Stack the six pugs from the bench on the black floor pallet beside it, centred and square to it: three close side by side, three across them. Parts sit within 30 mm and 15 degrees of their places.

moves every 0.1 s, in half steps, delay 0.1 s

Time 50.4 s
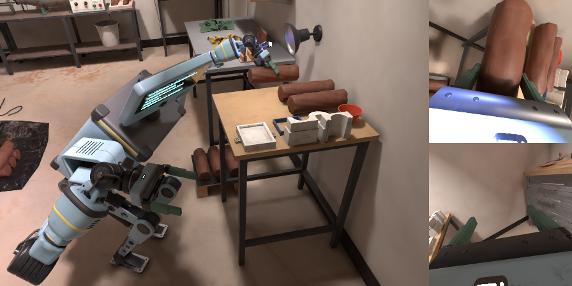C536 R480639389597508477477504403110e374682371 L569675638559572463521443421082e467663647

L444574566493500499500e472600509
L448588547494500500500e467602499
L447596526496500501500e462602494
L446596509494500500500e453600488
L439596500e445594485
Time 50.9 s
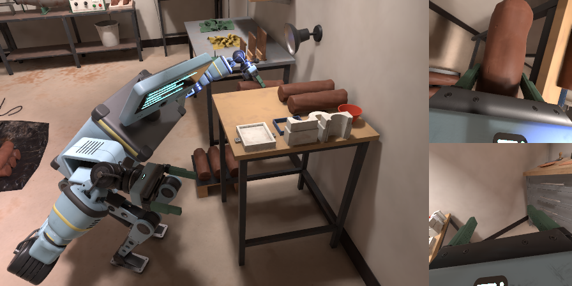C536 R480639389597508477476504403110e374682371 L555704652556573461524440424082e459692648

L433594497496502499500e437586481
L425592491
L421590487
L416586480
L416582474499500496500
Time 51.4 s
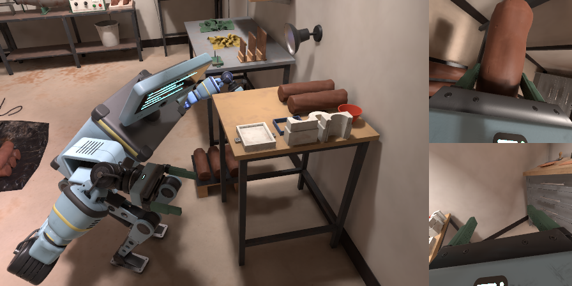C536 R480639389597508477476504403110e374682371 L537735649555573459524439424082e441716642

L412582470500502494500
L412582467500502492500
L413584466501500493500
L419586466504500493500e421546426
L423592467504500493500e432540426
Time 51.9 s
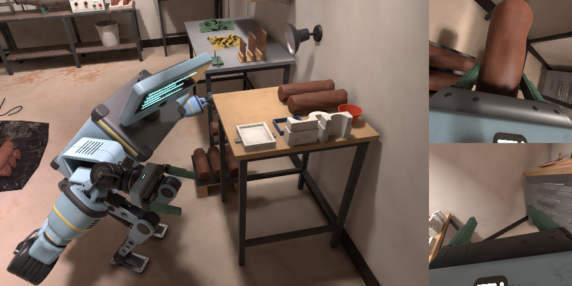C536 R480639389597508477476504403110e374682371 L515762641559571461520440423082e416732628

L429598470504500493500
L439604474506500497500
L450606480506500497500
L463600486507500498500e494522455
L470588491507500498500e506522462
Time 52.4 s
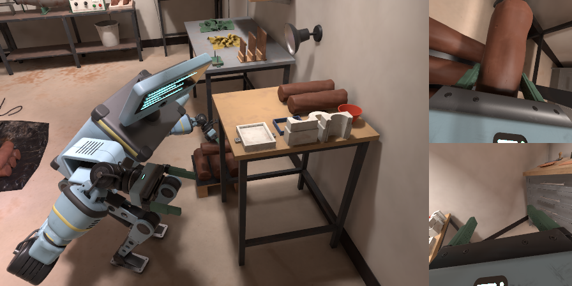C536 R480639389597508477476504403110e374682371 L499794634562571465517445418082e403741610

L483570495506500497500e512516476
L487556499504500499500e513512487
L492540500503500500500e513510493
L494526500503498500500e510508496
L496510501e506504500
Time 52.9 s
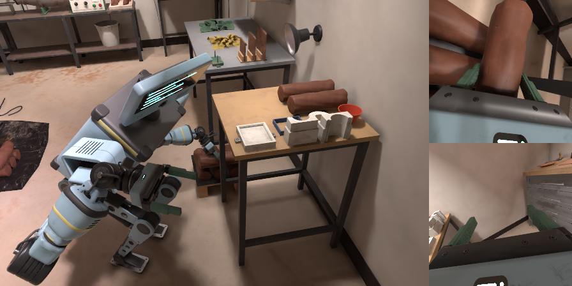C536 R480639389597508477476504403110e374682371 L496814632561573469517450415082e407746602

L497500500500500497500e503500503
Le501498504
hold
L496486501
L496486501499500496500
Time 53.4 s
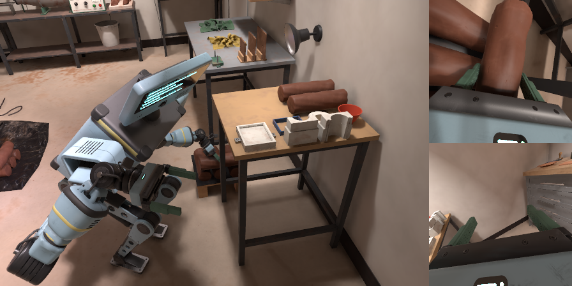C536 R480639389597508477476504403110e374682371 L496817632561573470517451415082e408746602

hold
hold
L496490501
L496492501
L496492501
L497492500
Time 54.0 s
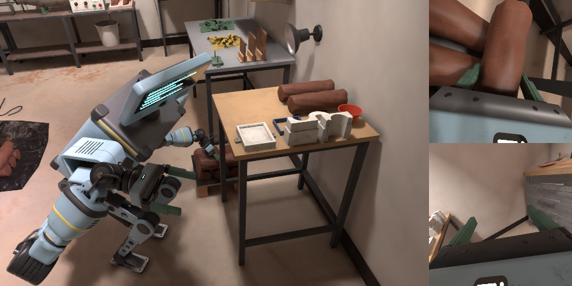C536 R480639389597508477476504403110e374682371 L496817632561573469517450415082e408746602

hold
hold
L500504500501500499510
L500504500501502499507
hold
hold
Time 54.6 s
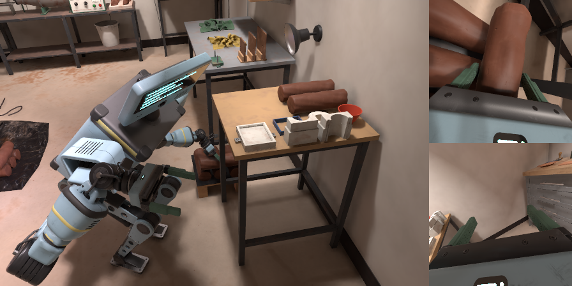C536 R480639388597508477476504403110e374682371 L496817632562573470517450415091e409746602

L494496500
L494486506
L495470514
L493450524
L496424533
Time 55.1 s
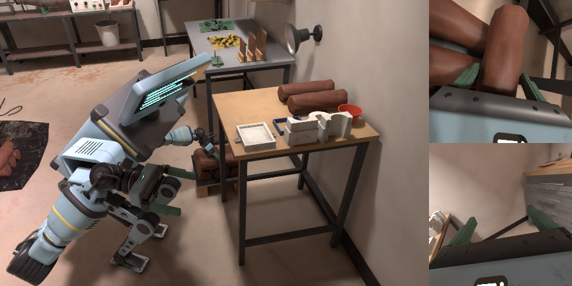C536 R480639388597508477476504403110e374682371 L495814634561573469517450415089e407745603

L502396541500500503500e477472541
L511378541501502504505e485468550
L522372538501502504500e497464555
L532372531500502506500e511462561
L539376526500502506500e524462565
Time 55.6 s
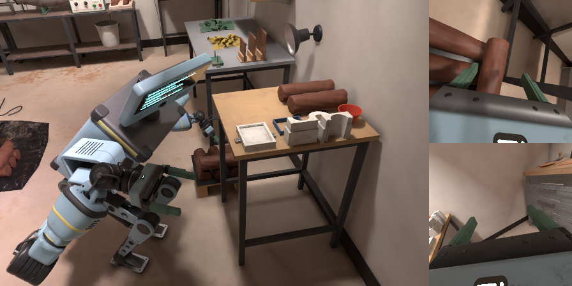C536 R480639388597508477476504403110e374682371 L497786644560574470517451414094e402737615

L546376522500502506500e534460566
L551378519500502506500e545458566
L555378515500502506500e553456563
L558380512501502504500
L560380508500502503500
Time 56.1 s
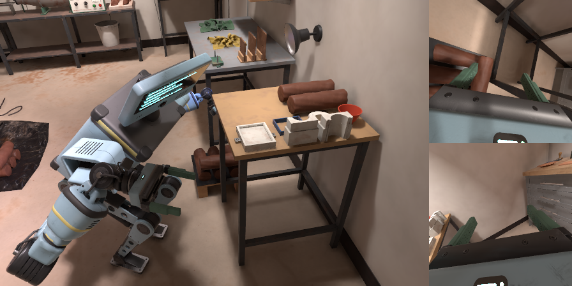C536 R480639388597508477476504403110e374682371 L509753650555578469519453414094e412726632

L559382505500502503500
L562382499499502501500
L564380495499502501500
L564380492
L563382483499502499500
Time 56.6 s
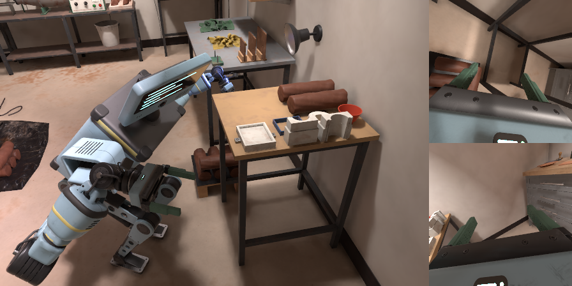C536 R480639388597508477476504403110e374682371 L526721651552579468519453414094e431710646

L565384474499500496500
L566388466499500496500
L569392455499500496500
L571400444
L573408434499500499500
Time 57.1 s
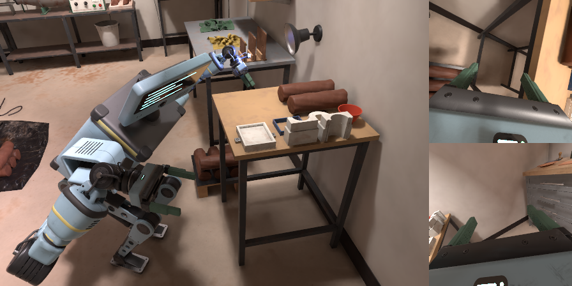C536 R480639388597508477476504403110e374682371 L544690643554577467517451414094e450690651

L574416424499502499500
L574426415
L572434408
L573440404
L573442401
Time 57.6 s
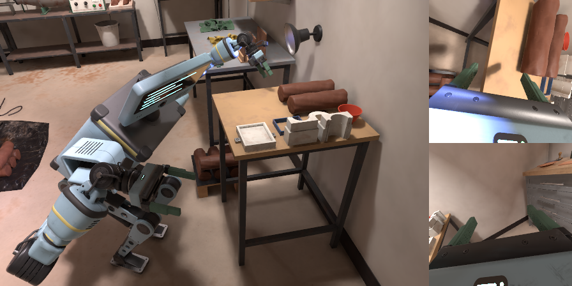C536 R480639388597508477476504403110e374682371 L563668622554577466516451414094e467665647

L565452410499500499500
L551460427
L533476454
L515490479
hold
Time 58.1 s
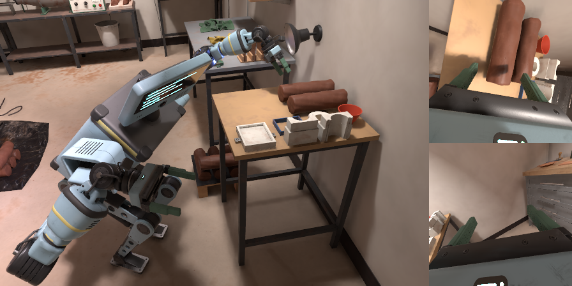C536 R480639388597508477476504403110e374682371 L579656602555577466516451415094e481647635

hold
hold
hold
L534510499
L571522499500498500500
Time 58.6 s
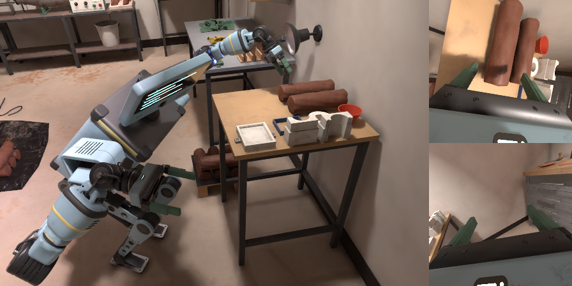C536 R480639388597508477476504403110e374682371 L580656601555576466516450415094e481647635

L583536492e559494445
L578544486499498499500
L568556482
L556560476500498500500
L541554475
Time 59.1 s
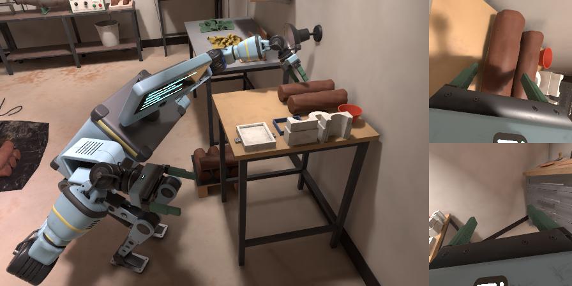C536 R480639388597508477476504403110e374682371 L599667598555576466517450415094e494647622

L527544478
L515530487
L508518491
L504508496
hold
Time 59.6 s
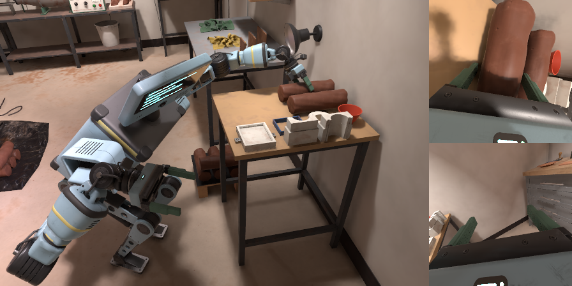C536 R480639388597508477476504403110e374682371 L605676594555576467518450415094e499649617

hold
L499500499500500500472
hold
hold
L500500503
hold
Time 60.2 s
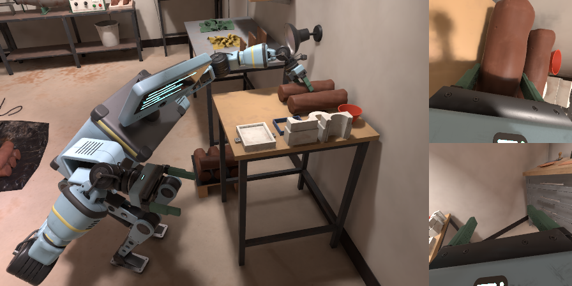C536 R480639388597508477476504403110e374682371 L605676593555576467517450415082e499650617

hold
L500494503499500499500
L499484504
L496468504496500499500
L493450507491500497500
L480426512489498497500
L465406516487500493500
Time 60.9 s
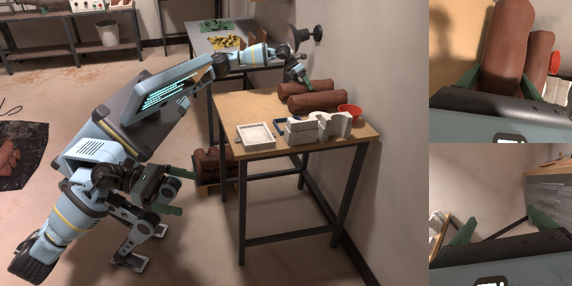C536 R481639389597509477476504403110e374682371 L605674595555576465518449416082e499649617

L440396533489502492500
L423414554489502495500
L406436568490502496500e432522579
L395460574493504496500e425544583
L392476579e422554578
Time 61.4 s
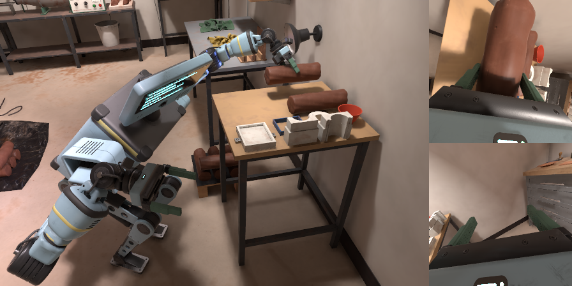C536 R480639389597508477476504403110e374682371 L587659607556572459516442420082e487648630

L392488579e425556566
L395500579497502497500
L399514581
L408532581
L416546578497500497500
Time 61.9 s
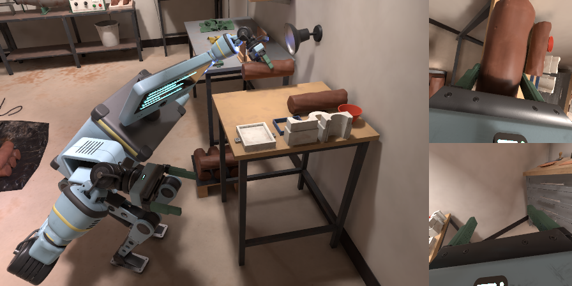C536 R480639389597508477476504403110e374682371 L560664629555572457515441420082e467665647

L430566569497498497500
L444580557497496497500
L453594546499496499500
L455600535499498499500
L454604525499498499500
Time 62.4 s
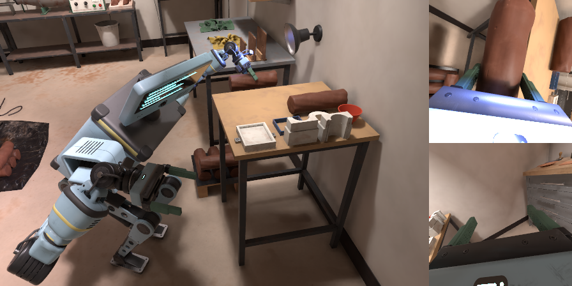C536 R480639389597508477476504403110e374682371 L545689646557571458516441421082e452689651

L451604516e433570488
L446602512497498500500
L441600509
L438598509497500500500
L435598507
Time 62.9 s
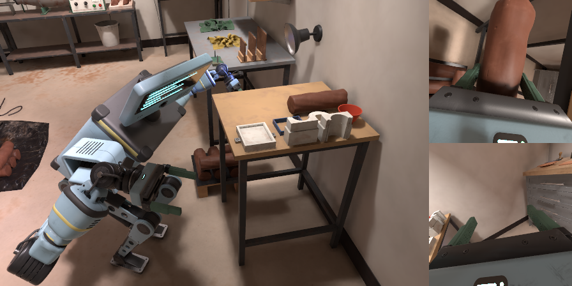C536 R480639389597508477476504403110e374682371 L532722649557571459517441421082e435709647

L432598507
L431596505497502500500
L428594508
L425594508
L422592511
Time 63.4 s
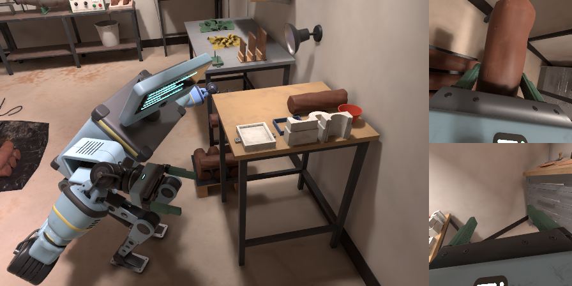C536 R480639389597508477476504403110e374682371 L514752651556571458516440421082e418722637

L422590514500500500500e458532457
L427594518501500499500e470530459
L435598515501500499500
L448606514504498501500
L461606512507498501500
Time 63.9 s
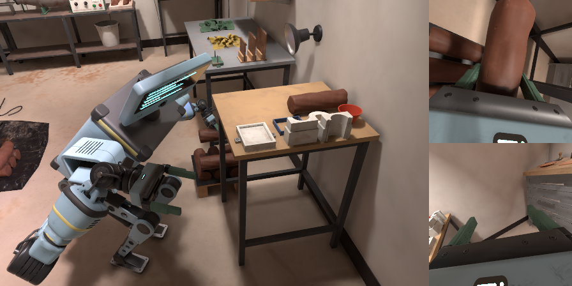C536 R480639389597508477476504403110e374682371 L496782655556572459515442420082e408731626

L472600509507498501500
L482586507506500500500e532526484
L489568506506500500500e535524490
L493554504504500501500e531516494
L493538504504498501500e523510500
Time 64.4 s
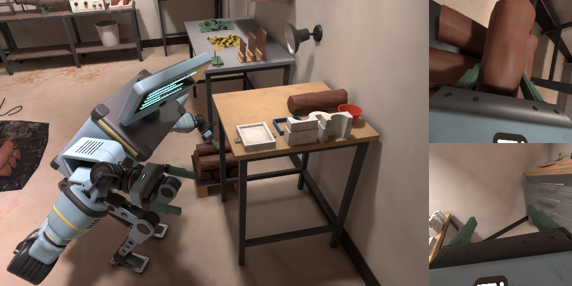C536 R480639389597508477476504403110e374682371 L491810656556575464516448416082e415737621

L497522503e517506503
L497508503501500499500e510504504
L496498501e506502506
L496494501e501502504
Le499502501
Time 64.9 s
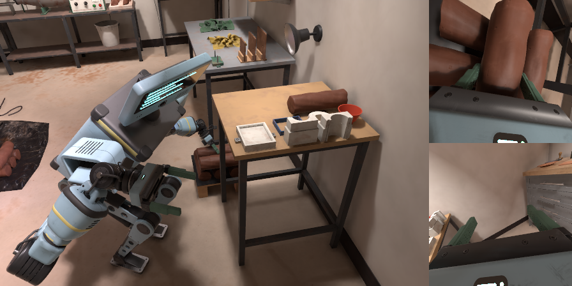C536 R480639388597508477476504403110e374682371 L491817656555576466517450415082e420739620

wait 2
L496492501
L497500500501500499510
L497500500501500499507
L497500500
hold
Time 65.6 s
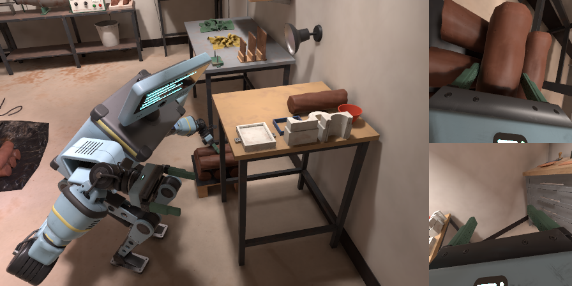C536 R480639388597508477476504403110e374682371 L492816657556576467517451415089e420739620

L494502497
L494494503
L493480510
L492460517
L489438523
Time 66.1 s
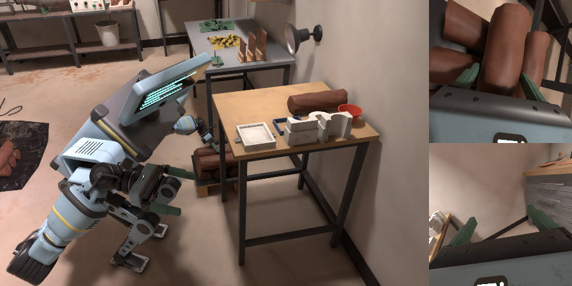C536 R480639388597508477476504403110e374682371 L490813658555576467517450415089e418739620

L495408526
L502382524500500500505
L516372507
L528374491501500499500e468468519
L544378478503498500500e483476517
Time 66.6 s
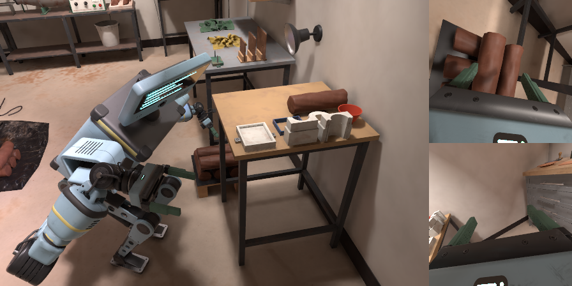C536 R480639388597508477476504403110e374682371 L492786663556576467518451415094e408730627

L553380471e498476523
L558384469e510472530
L558386472e523470534
L558384478e533468538
L559382485
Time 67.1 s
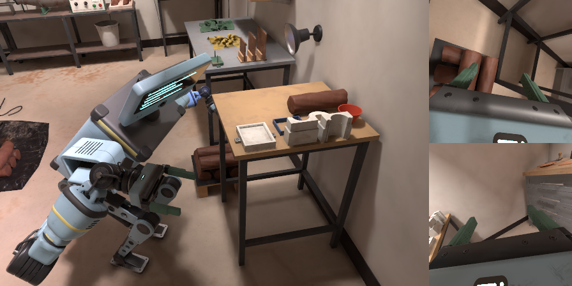C536 R480639388597508477476504403110e374682371 L506754656556577469519452414094e408722634

L558380489
L556380491
L558380489
L559382488
L561384483497500500500
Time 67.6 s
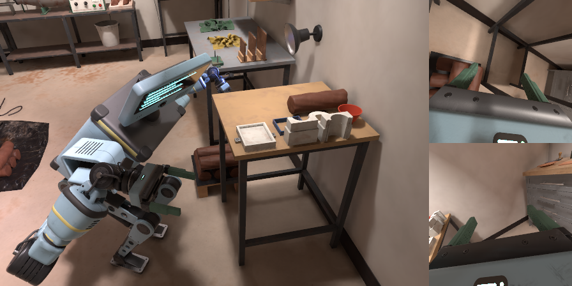C536 R480639388597508477476504403110e374682371 L522722653556577469519452414094e421710645

L562386476
L565390465
L567396454500502500500
L570404442
L570410434
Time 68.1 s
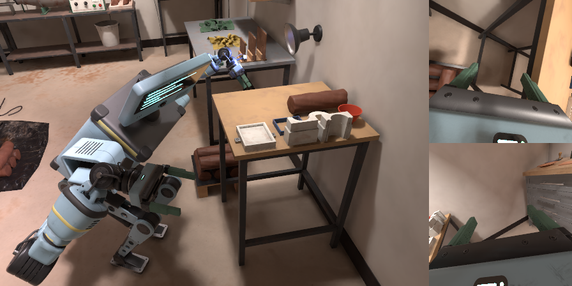C536 R480639388597508477476504403110e374682371 L539692644555577468518451415094e441693652

L570420423
L569428414
L571436407
L569442403
L566450397
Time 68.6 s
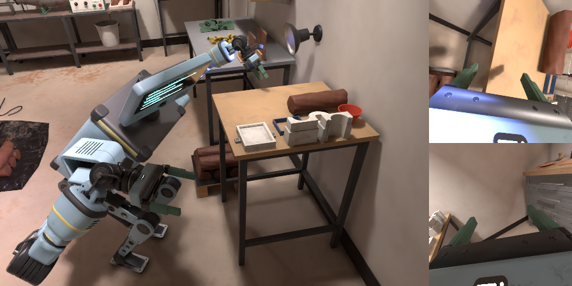C536 R480639388597508477476504403110e374682371 L558672622556577468518451415094e461673650

L566454394
L566460391
L565464390
L563466389
L560470389499500499500e564450431
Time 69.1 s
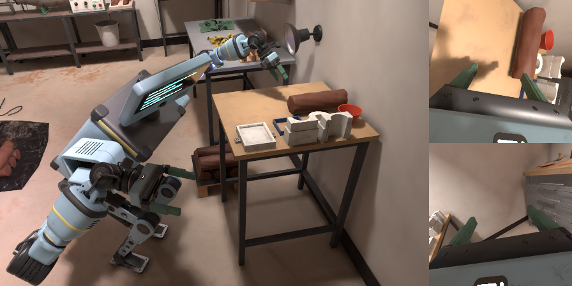C536 R480639388597508477476504403110e374682371 L576660593556577468518451415094e479654639

L549478406
L537486430
L521490464
L505496489499500499500
hold
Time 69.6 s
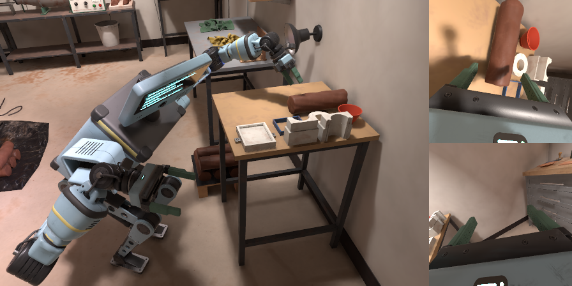C536 R480639388597508477476504403110e374682371 L586656574556576468518451415094e491644624

hold
L537510497500498500500
L572522495500496500500
L583538489
L578544486
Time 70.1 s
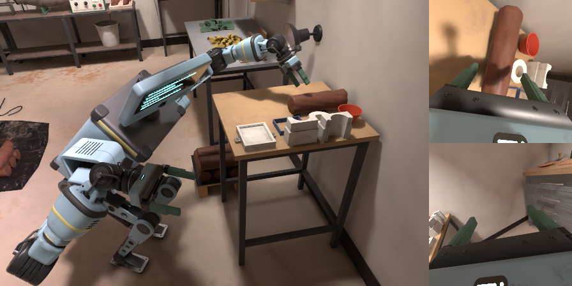C536 R480639388597508477476504403110e374682371 L595659574557576468519450415094e495644619

L568554479499498499500e546522444
L559560474e537526450
L543556475501498499500e529526461
L528544480
L515530487
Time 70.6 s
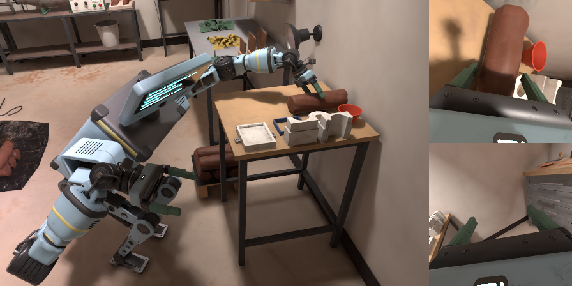C536 R480639388597508477476504403110e374682371 L610673568557576469520450416094e506649605

L510518493
L503508497
hold
L500500500
L501500501500500500472
